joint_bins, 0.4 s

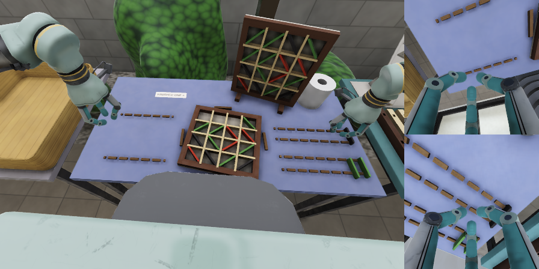R joints 93 62 -115 80 -107 81 -102, 494 -481 66, -1 1 -100, 9 -100 -1, 21, tips 0 -18 147, 16 9 147, -16 9 146. L joints 98 65 -99 119 -121 105 -57, 414 326 176, 0 0 -100, 21 -98 0, 21, tips 0 18 147, 17 -9 147, -16 -9 147. Torso joints 381. Base. Camera 95 4 602, 54 4 -84, 7 -100 0

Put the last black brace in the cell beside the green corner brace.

113 125 133 80 145 124 101 36 128 128 128 128 128 128 128 128 128 128 128 128 128 128 128 128 37 128 128 128 128 128 128 128 128 128 128 128 128 128
